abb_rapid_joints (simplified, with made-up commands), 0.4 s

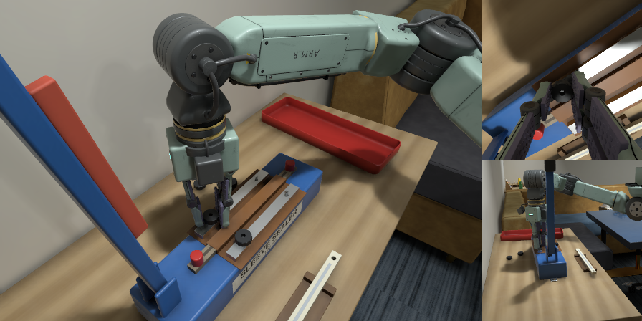R joints 23 106 -80 97 -73 97 102, 673 238 93, 0 1 -100, -43 -90 0, 24. Torso joints 539. Base. Camera 394 417 461, 58 -51 -63, -67 -74 -2
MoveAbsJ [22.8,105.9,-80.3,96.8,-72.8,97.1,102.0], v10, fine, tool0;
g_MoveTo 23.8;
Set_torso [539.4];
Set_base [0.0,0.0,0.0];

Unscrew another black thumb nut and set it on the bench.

MoveAbsJ [22.4,103.1,-78.0,97.2,-75.4,99.8,50.2], v30, fine, tool0;
g_MoveTo 16.1;
Set_torso [540.5];
